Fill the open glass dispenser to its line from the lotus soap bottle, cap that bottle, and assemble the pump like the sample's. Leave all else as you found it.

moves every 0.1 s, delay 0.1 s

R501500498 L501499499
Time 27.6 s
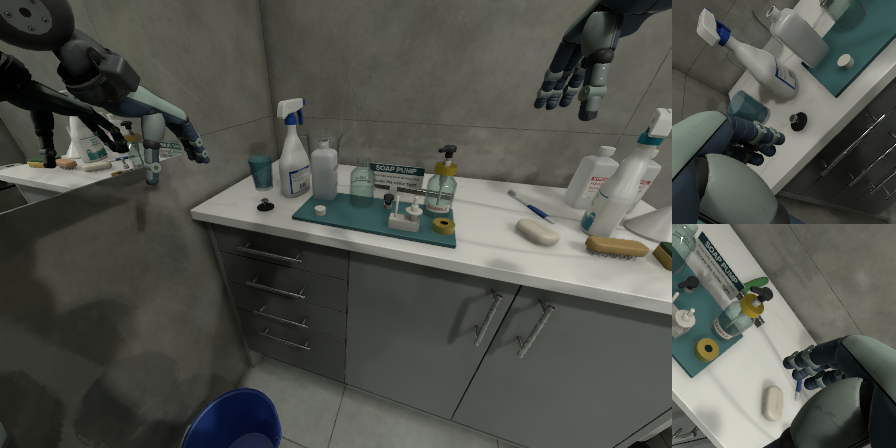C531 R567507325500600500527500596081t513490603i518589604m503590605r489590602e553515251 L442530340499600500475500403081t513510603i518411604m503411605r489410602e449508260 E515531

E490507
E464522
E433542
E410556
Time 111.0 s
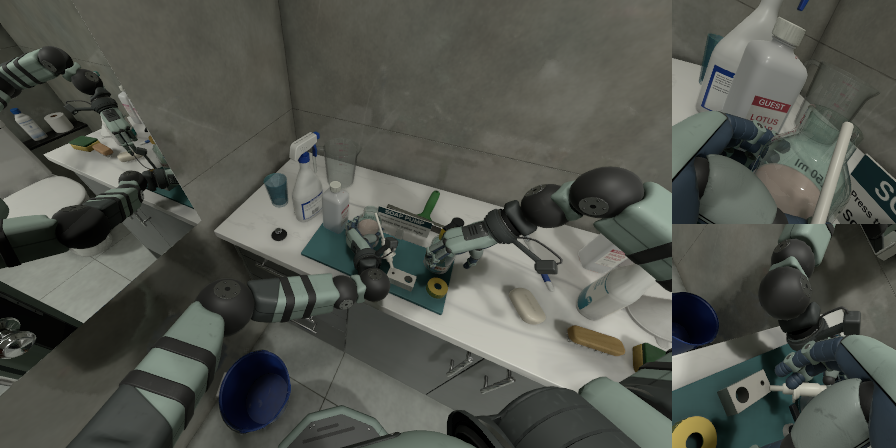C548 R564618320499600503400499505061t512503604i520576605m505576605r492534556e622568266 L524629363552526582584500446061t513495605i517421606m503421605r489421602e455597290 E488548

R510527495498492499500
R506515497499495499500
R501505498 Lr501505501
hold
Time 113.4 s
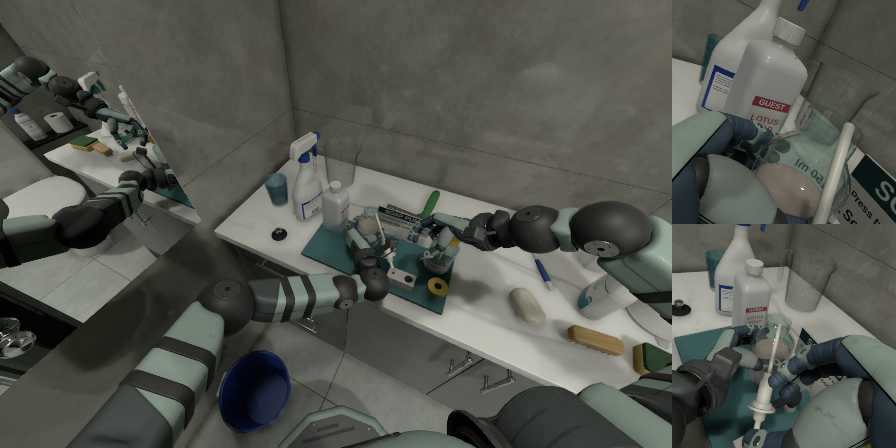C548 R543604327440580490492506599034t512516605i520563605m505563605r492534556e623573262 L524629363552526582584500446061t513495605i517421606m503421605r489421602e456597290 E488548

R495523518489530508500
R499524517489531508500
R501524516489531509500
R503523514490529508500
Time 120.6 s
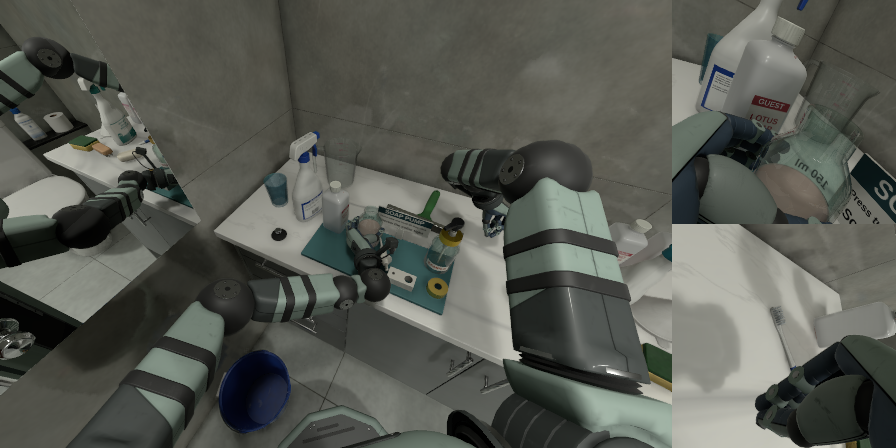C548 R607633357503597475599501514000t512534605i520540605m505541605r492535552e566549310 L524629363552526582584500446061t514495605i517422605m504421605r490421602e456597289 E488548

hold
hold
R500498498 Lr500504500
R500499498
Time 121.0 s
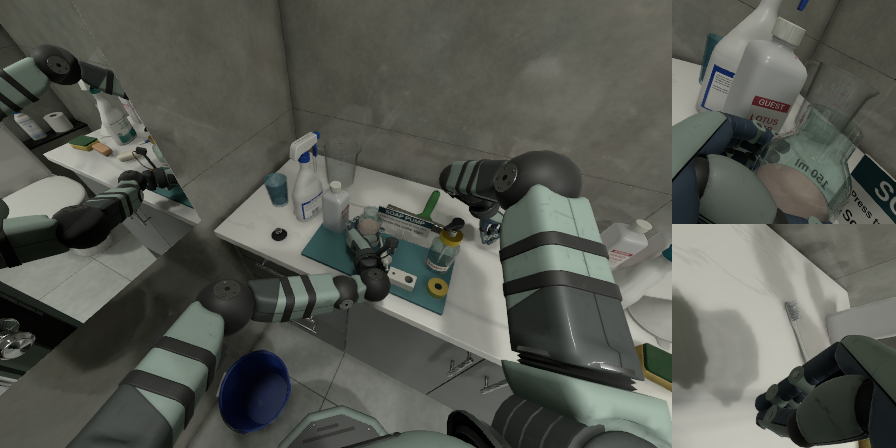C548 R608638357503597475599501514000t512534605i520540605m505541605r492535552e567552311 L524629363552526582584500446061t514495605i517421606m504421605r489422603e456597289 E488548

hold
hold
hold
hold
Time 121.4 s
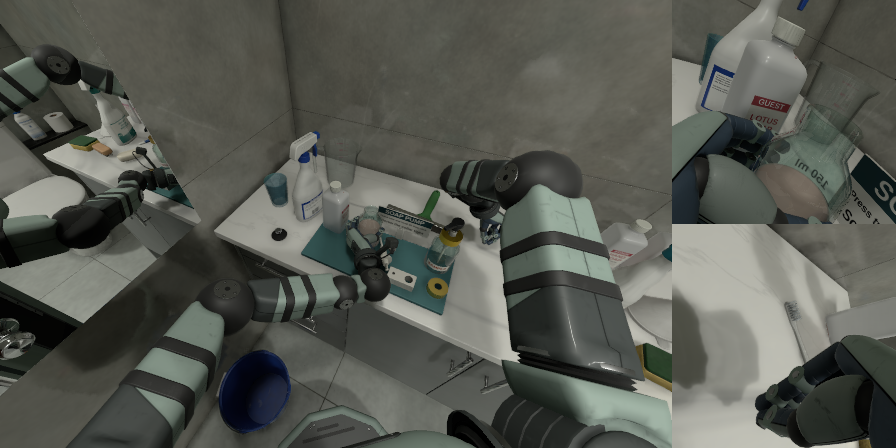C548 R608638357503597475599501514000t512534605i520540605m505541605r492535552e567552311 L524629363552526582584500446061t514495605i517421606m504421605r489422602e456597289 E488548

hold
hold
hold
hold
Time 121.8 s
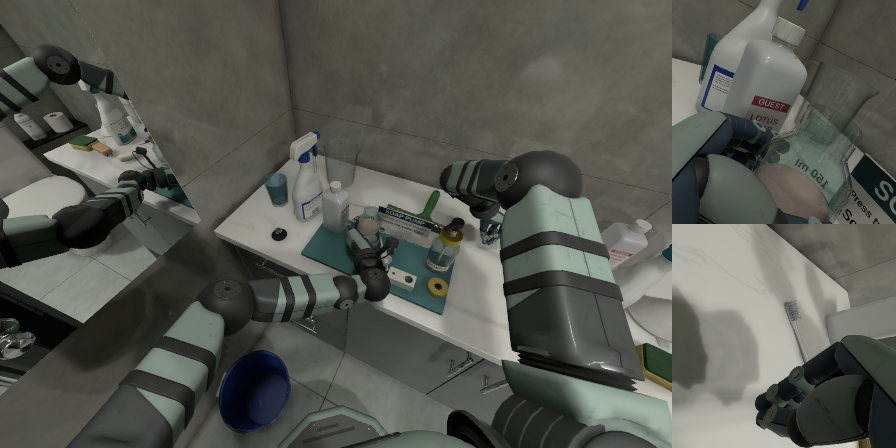C548 R608638357503597475599501514000t512534605i520540605m505541605r492535552e567552311 L524629363552526582584500446061t514495605i517421606m504421605r489422602e456597289 E488548

hold
hold
hold
hold
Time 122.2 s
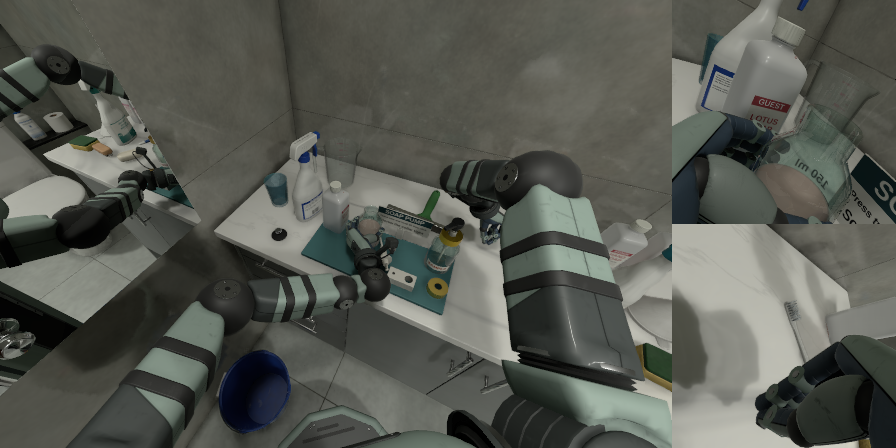C548 R608638357503597475599501514000t512534605i520540605m505541605r492535552e567552311 L524629363552526582584500446061t514495605i517421606m504421605r489422602e456597289 E488548

Lt499476497r501504501
hold
hold
hold
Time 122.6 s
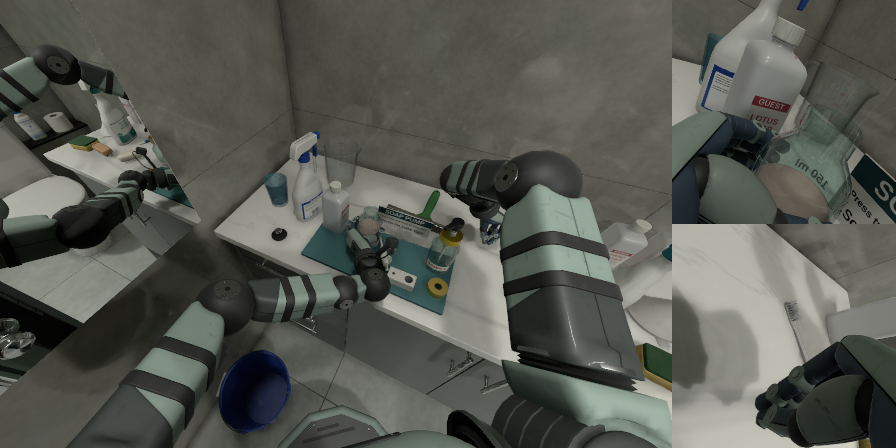C548 R608638357503597475599501514000t512534605i520540605m505541605r492535552e567552311 L524629363552526582584500446061t513495605i517421606m504421605r490421603e456597289 E488548

Lr500503500
hold
hold
hold
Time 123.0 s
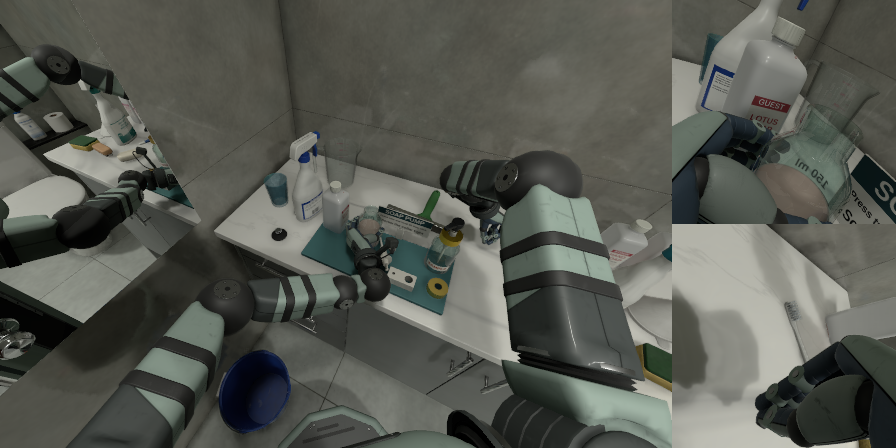C548 R608638357503597475599501514000t512534605i520540605m505542605r492535552e567552311 L524629363552526582584500446061t513495605i517421606m504421605r490421603e456597289 E488548

Ri500499500
hold
hold
Rm500498499
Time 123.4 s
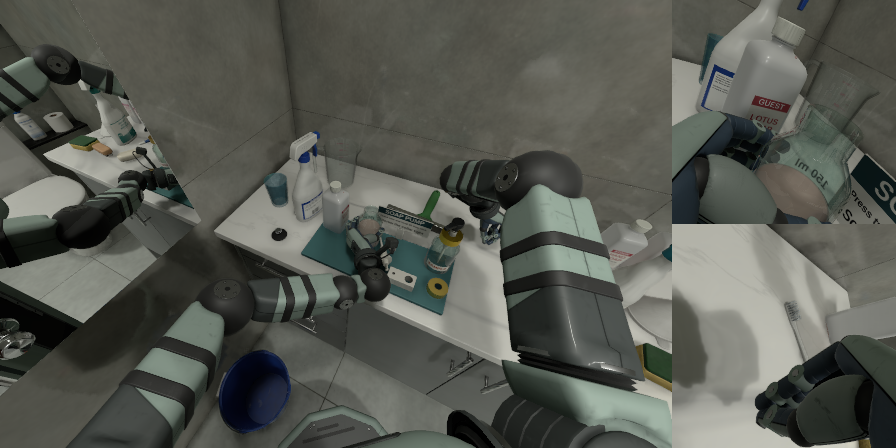C548 R608638357503597475599501514000t512534605i520541605m505542605r492535552e567552311 L524629363552526582584500446061t513495605i517421606m504421605r489421602e456597289 E488548

hold
hold
Rr500500499
hold
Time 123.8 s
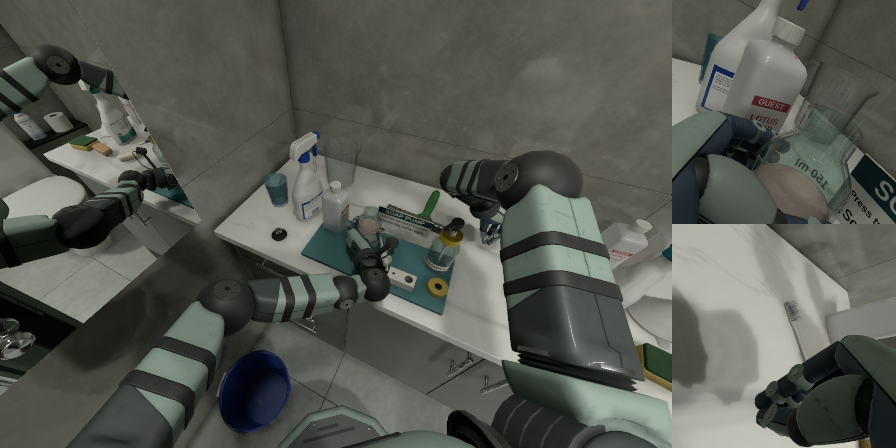C548 R608638357503597475599501514000t512535605i520541605m506542605r492535552e567552311 L524629363552526582584500446061t513495605i517421606m504421605r489421602e456597289 E488548

hold
hold
hold
hold
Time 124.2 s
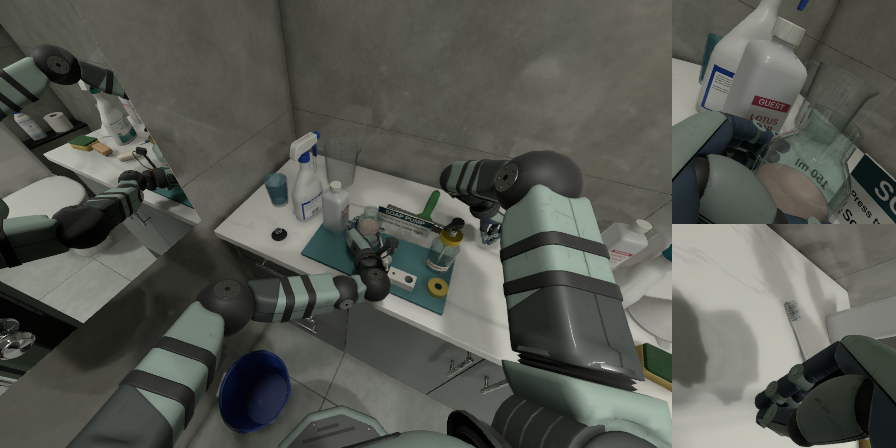C548 R608638357503597475599501514000t512535605i520541605m506542605r492535551e567552311 L524629363552526582584500446061t513495605i517421606m504421605r489421602e456597289 E488548

hold
hold
hold
hold
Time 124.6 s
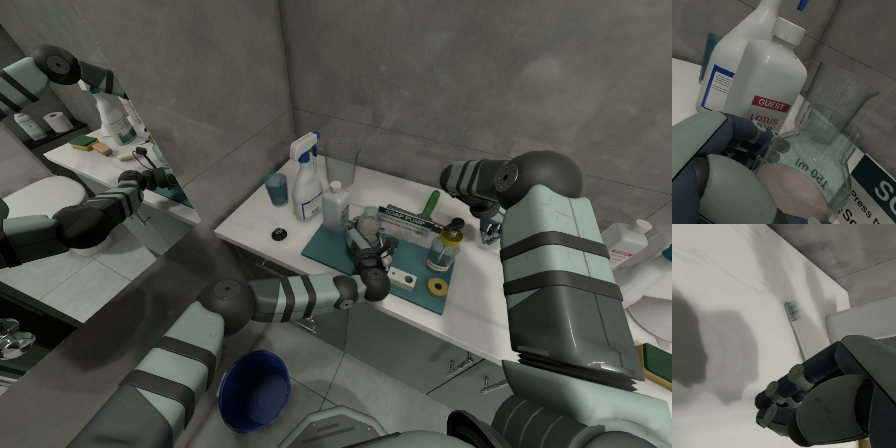C548 R608638357503597475599501514000t512535605i520541605m506542605r492535551e567552311 L524629363552526582584500446061t513495605i517421606m504421605r489421602e456597289 E488548

hold
hold
hold
hold
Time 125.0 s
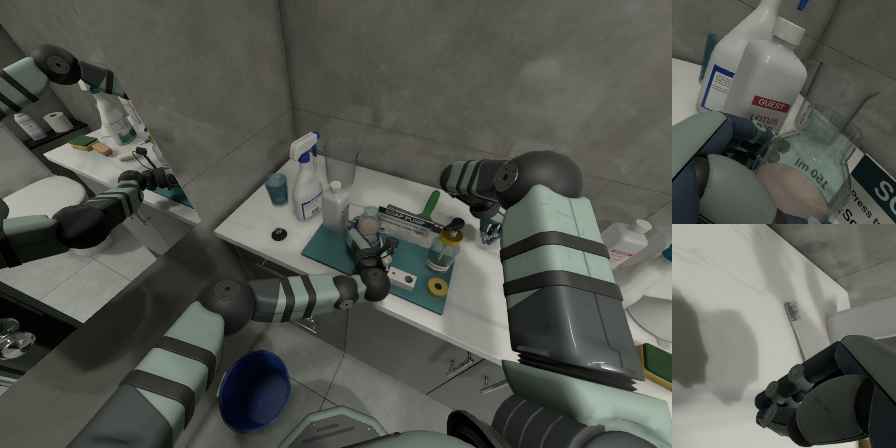C548 R608638357503597475599501514000t512535605i520541605m506542605r492535551e567552311 L524629363552526582584500446061t513495605i517421606m504421605r489421602e456597289 E488548

hold
hold
hold
hold
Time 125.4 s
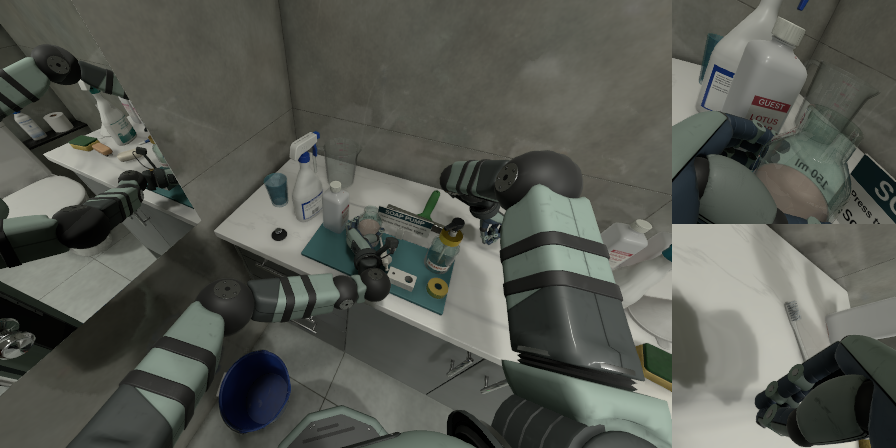C548 R608638357503597475599501514000t512535605i520541605m506542605r492535551e567552311 L524629363552526582584500446061t513495605i517421606m504421605r489421602e456597289 E488548

hold
hold
hold
hold
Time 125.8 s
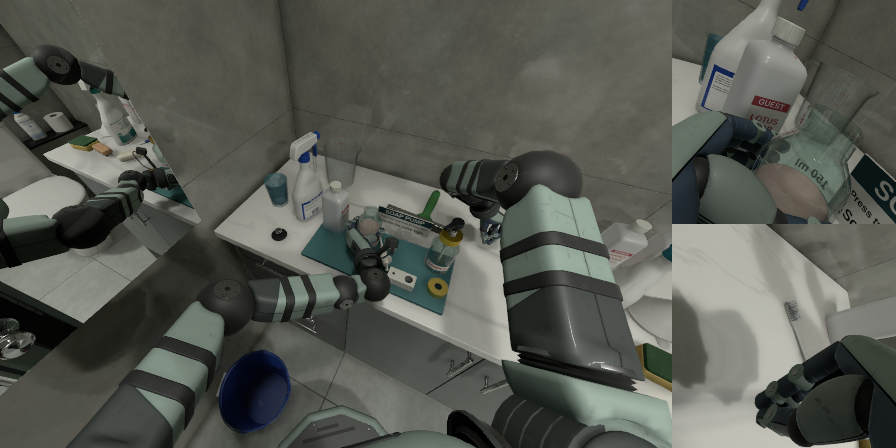C548 R608638357503597475599501514000t512535605i520541605m506542605r492535551e567552311 L524629363552526582584500446061t513495605i517421606m504421605r489421602e456597289 E488548

hold
hold
hold
hold
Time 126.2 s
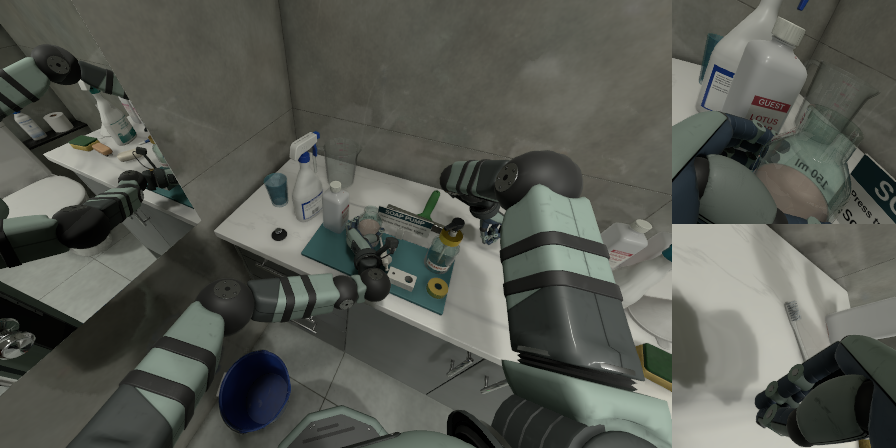C548 R608638357503597475599501514000t512535605i520541605m506542605r492535551e567552311 L524629363552526582584500446061t513495605i517421606m504421605r489421602e456597289 E488548

hold
hold
hold
hold
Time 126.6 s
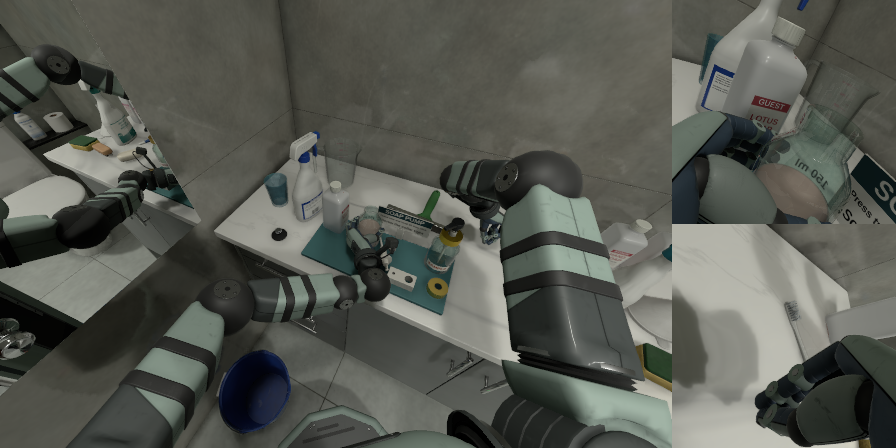C548 R608638357503597475599501514000t512535605i520541605m506542605r492535551e567552311 L524629363552526582584500446061t513495605i517421606m504421605r489421602e456597289 E488548

hold
hold
hold
hold
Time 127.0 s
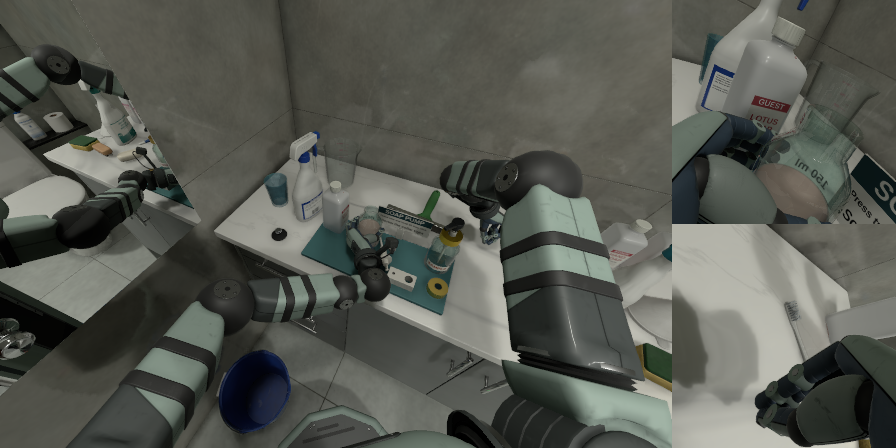C548 R608638357503597475599501514000t512535605i520541605m506542605r492535551e567552311 L524629363552526582584500446061t513495605i517421606m504421605r489421602e456597289 E488548

hold
hold
hold
hold
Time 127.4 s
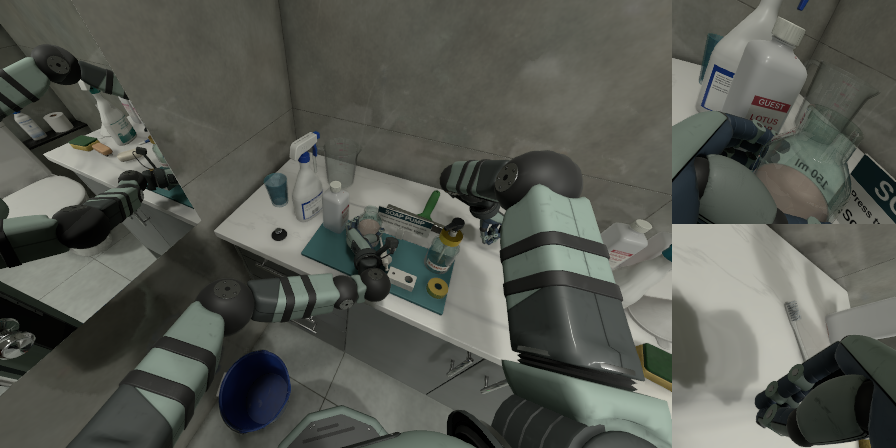C548 R608638357503597475599501514000t512535605i520541605m506542605r492535551e567552311 L524629363552526582584500446061t513495605i517421606m504421605r489421602e456597289 E488548

hold
hold
hold
hold
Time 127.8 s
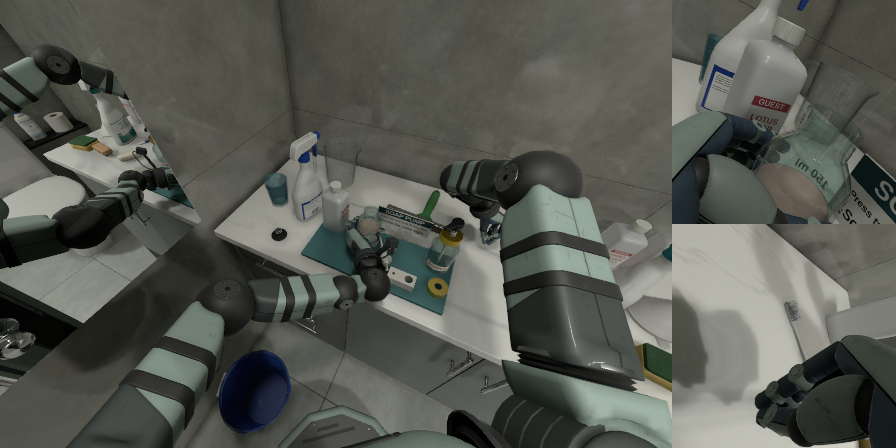C548 R608638357503597475599501514000t512535605i520541605m506542605r492535551e567552311 L524629363552526582584500446061t513495605i517421606m504421605r489421602e456597289 E488548

hold
hold
hold
hold
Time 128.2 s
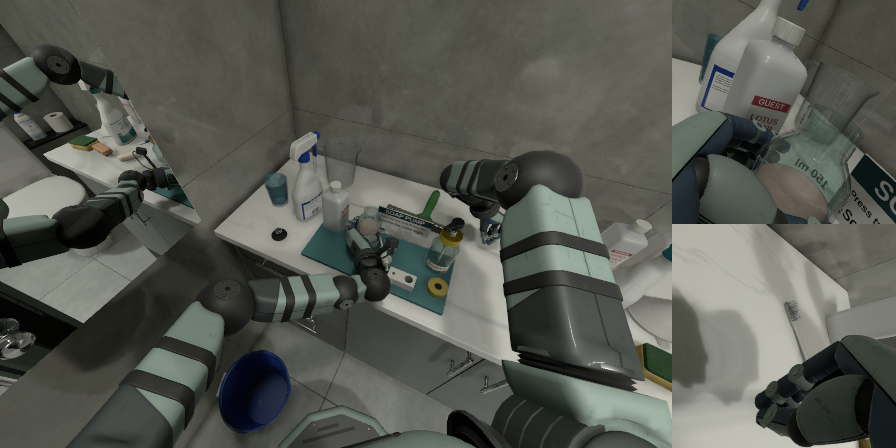C548 R608638357503597475599501514000t512535605i520541605m506542605r492535551e567552311 L524629363552526582584500446061t513495605i517421606m504421605r489421602e456597289 E488548

hold
hold
hold
hold
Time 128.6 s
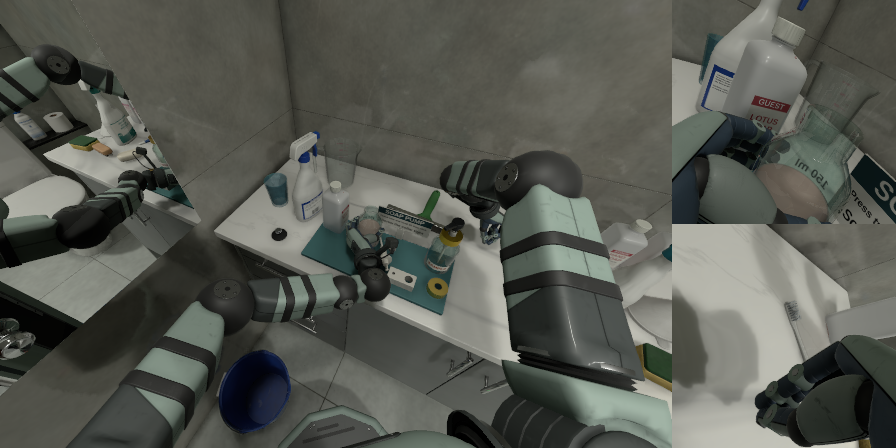C548 R608638357503597475599501514000t512535605i520541605m506542605r492535551e567552311 L524629363552526582584500446061t513495605i517421606m504421605r489421602e456597289 E488548

hold
hold
hold
hold
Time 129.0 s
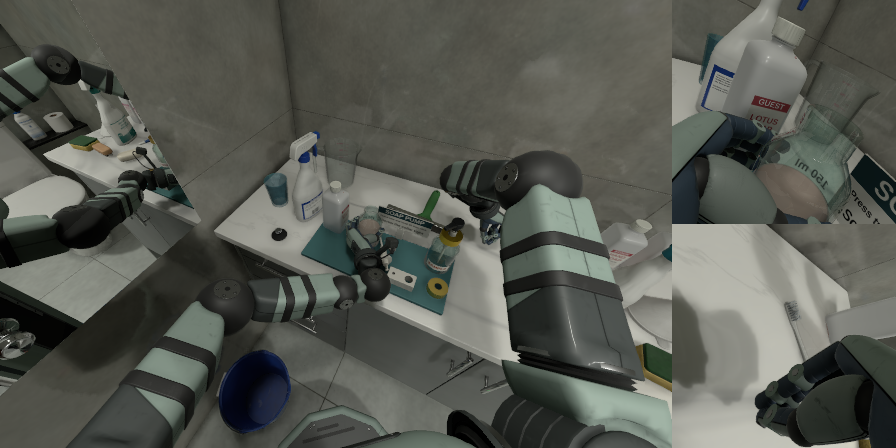C548 R608638357503597475599501514000t512535605i520541605m506542605r492535551e567552311 L524629363552526582584500446061t513495605i517421606m504421605r489421602e456597289 E488548

hold
hold
hold
hold
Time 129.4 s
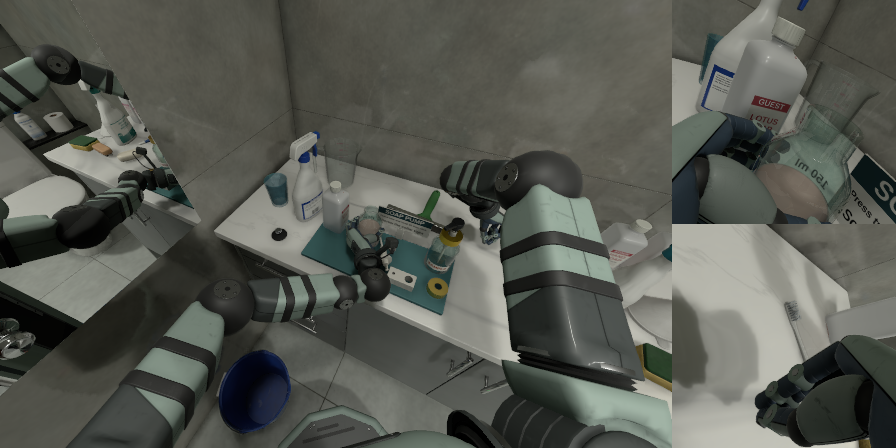C548 R608638357503597475599501514000t512535605i520541605m506542605r492535551e567552311 L524629363552526582584500446061t513495605i517421606m504421605r489421602e456597289 E488548

hold
hold
hold
hold
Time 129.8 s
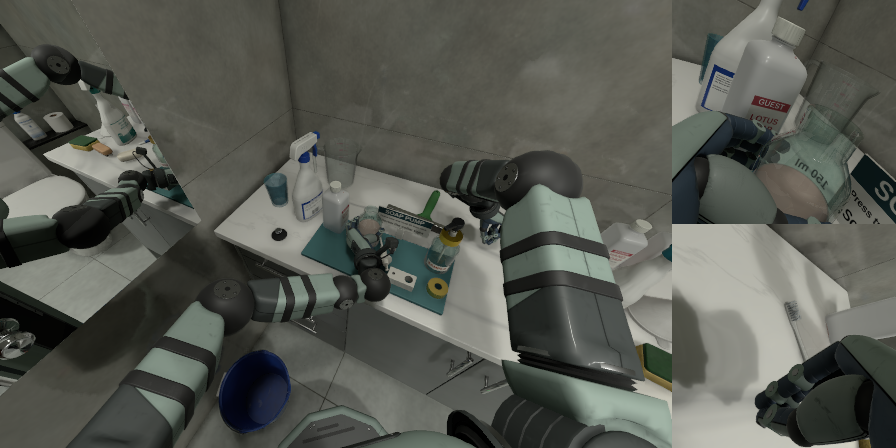C548 R608638357503597475599501514000t512535605i520541605m506542605r492535551e567552311 L524629363552526582584500446061t513495605i517421606m504421605r489421602e456597289 E488548

hold
hold
hold
hold
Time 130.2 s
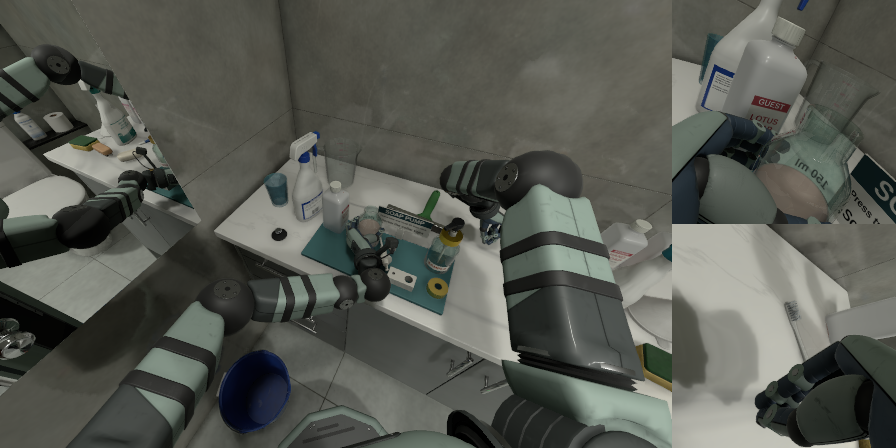C548 R608638357503597475599501514000t512535605i520541605m506542605r492535551e567552311 L524629363552526582584500446061t513495605i517421606m504421605r489421602e456597289 E488548

hold
hold
hold
hold
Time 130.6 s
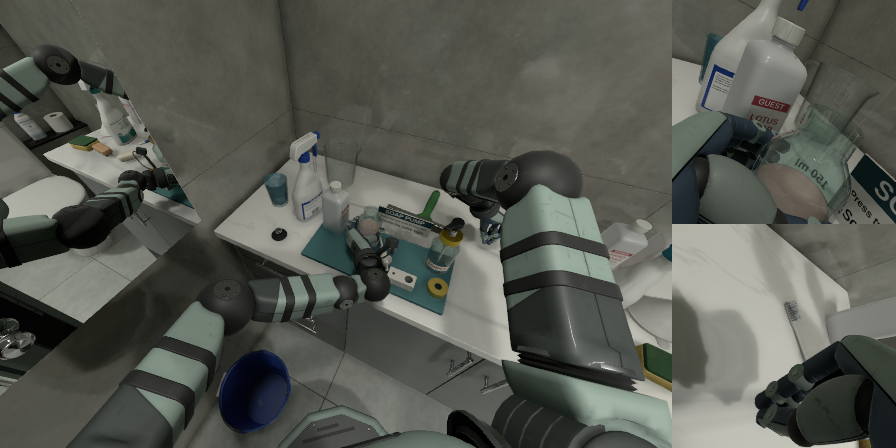C548 R608638357503597475599501514000t512535605i520541605m506542605r492535551e567552311 L524629363552526582584500446061t513495605i517421606m504421605r489421602e456597289 E488548

hold
hold
hold
hold
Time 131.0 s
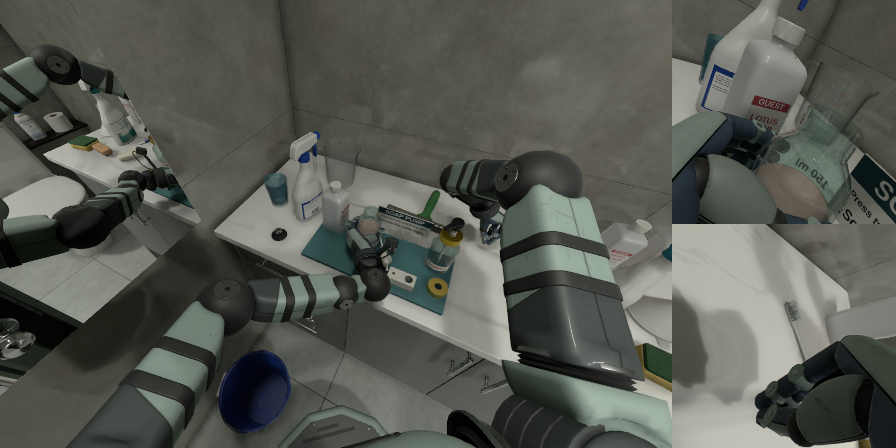C548 R608638357503597475599501514000t512535605i520541605m506542605r492535551e567552311 L524629363552526582584500446061t513495605i517421606m504421605r489421602e456597289 E488548

hold
hold
hold
hold
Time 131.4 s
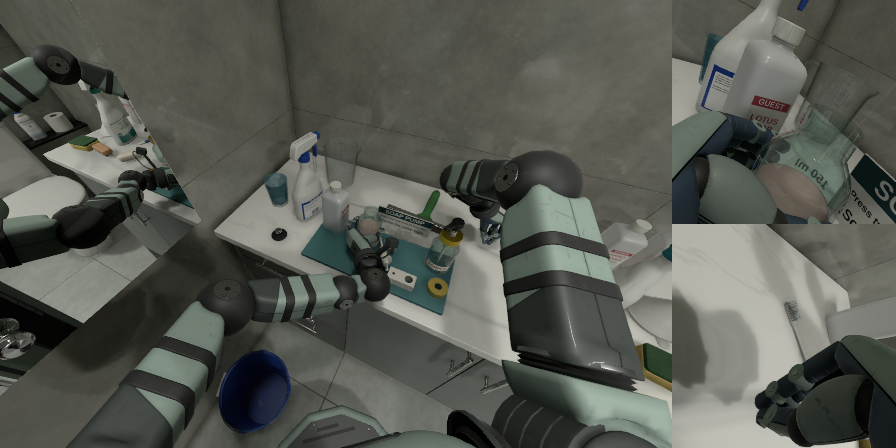C548 R608638357503597475599501514000t512535605i520541605m506542605r492535551e567552311 L524629363552526582584500446061t513495605i517421606m504421605r489421602e456597289 E488548

hold
hold
hold
hold
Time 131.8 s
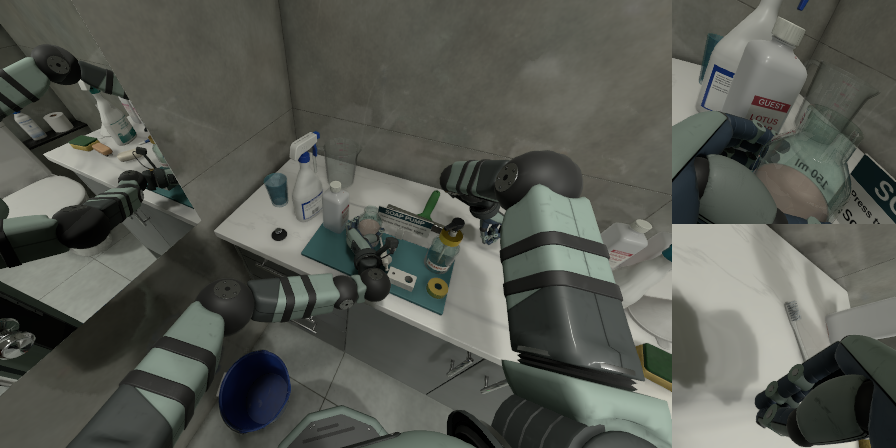C548 R608638357503597475599501514000t512535605i520541605m506542605r492535551e567552311 L524629363552526582584500446061t513495605i517421606m504421605r489421602e456597289 E488548

hold
hold
hold
hold
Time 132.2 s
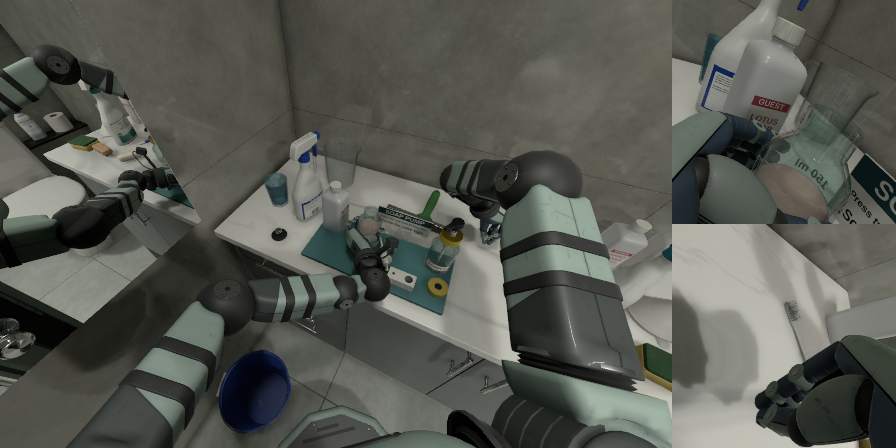C548 R608638357503597475599501514000t512535605i520541605m506542605r492535551e567552311 L524629363552526582584500446061t513495605i517421606m504421605r489421602e456597289 E488548

hold
hold
hold
hold
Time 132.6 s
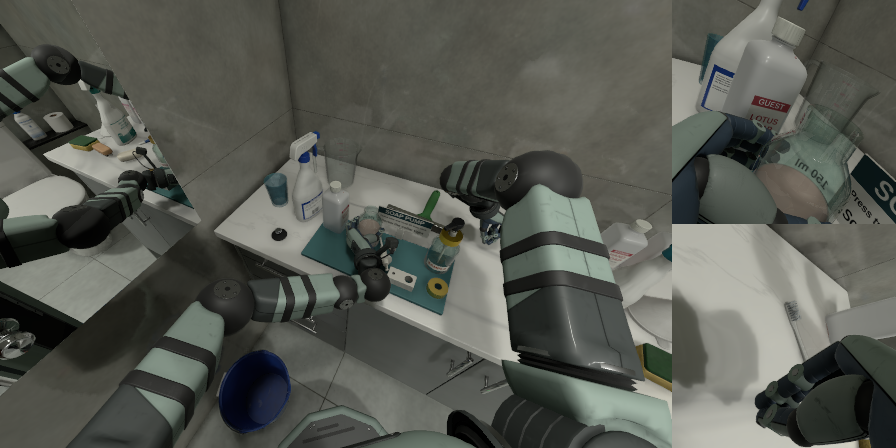C548 R608638357503597475599501514000t512535605i520541605m506542605r492535551e567552311 L524629363552526582584500446061t513495605i517421606m504421605r489421602e456597289 E488548

hold
hold
hold
hold
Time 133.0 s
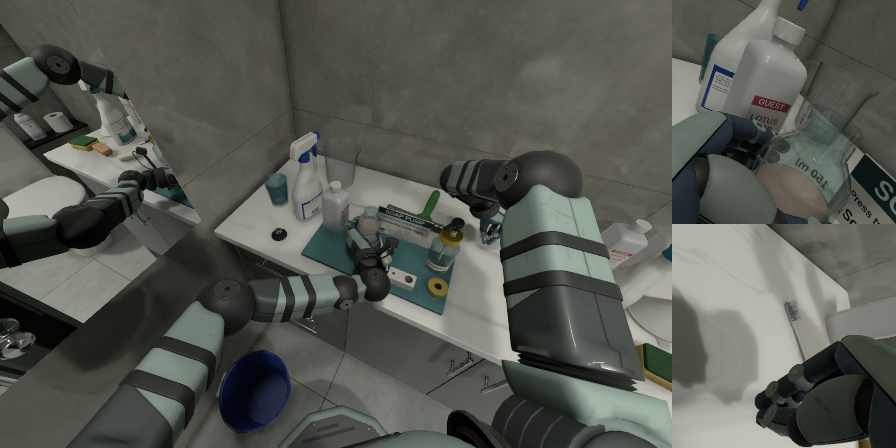C548 R608638357503597475599501514000t512535605i520541605m506542605r492535551e567552311 L524629363552526582584500446061t513495605i517421606m504421605r489421602e456597289 E488548

hold
hold
hold
hold
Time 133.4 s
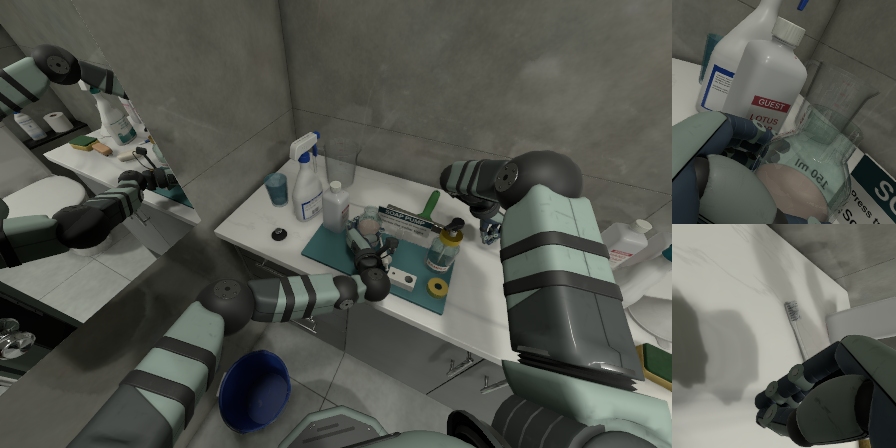C548 R608638357503597475599501514000t512535605i520541605m506542605r492535551e567552311 L524629363552526582584500446061t513495605i517421606m504421605r489421602e456597289 E488548

hold
hold
hold
hold
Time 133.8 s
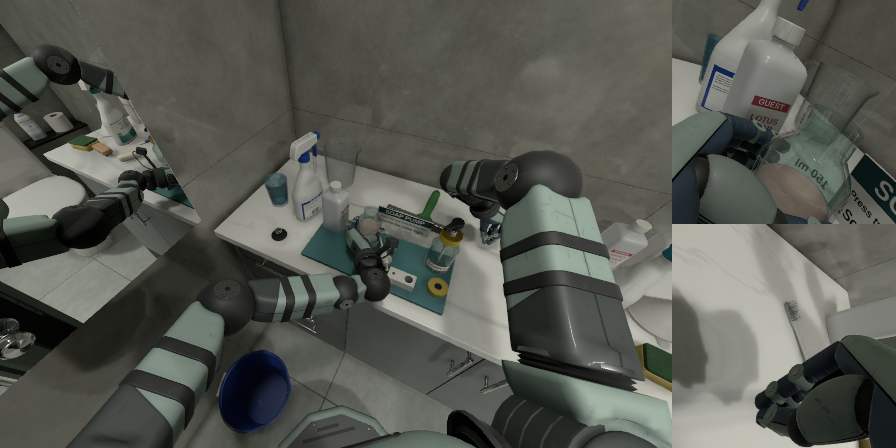C548 R608638357503597475599501514000t512535605i520541605m506542605r492535551e567552311 L524629363552526582584500446061t513495605i517421606m504421605r489421602e456597289 E488548

Lt500477497m499509500r501504500
hold
hold
hold
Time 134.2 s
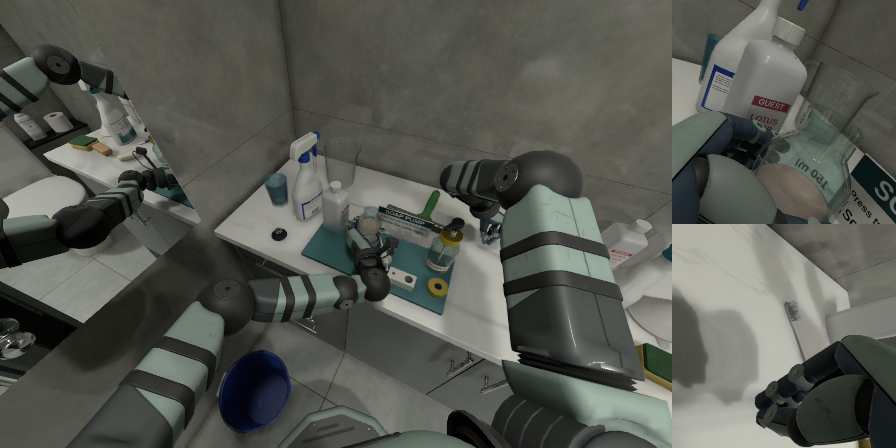C548 R608638357503597475599501514000t512535605i520541605m506542605r492535551e567552311 L524629363552526582584500446061t513495605i517421606m503421605r490421602e456597289 E488548

hold
hold
hold
hold
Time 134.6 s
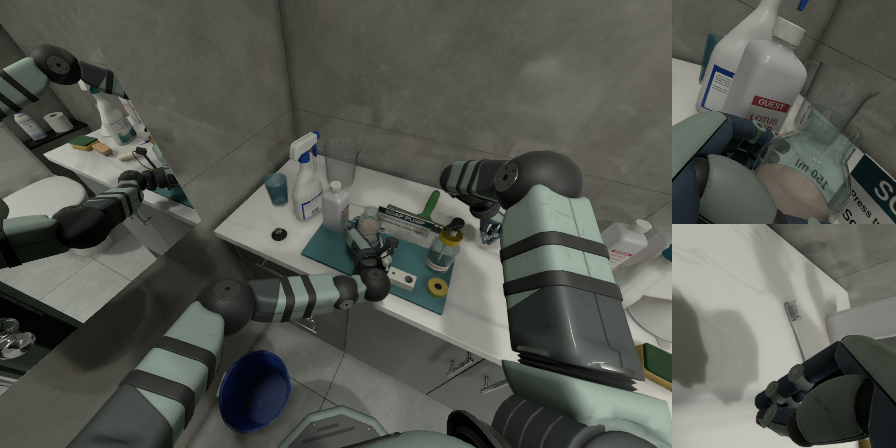C548 R608638357503597475599501514000t512535605i520541605m506542605r492535551e567552311 L524629363552526582584500446061t513495605i517422606m503421605r490421602e456597289 E488548

hold
hold
hold
hold
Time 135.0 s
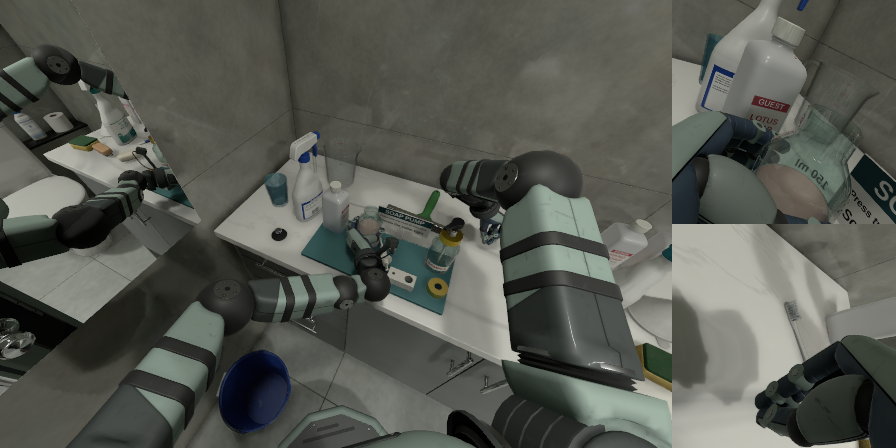C548 R608638357503597475599501514000t512535605i520541605m506542605r492535551e567552311 L524629363552526582584500446061t513495605i517422606m503421605r490421602e456597289 E488548

hold
hold
hold
hold
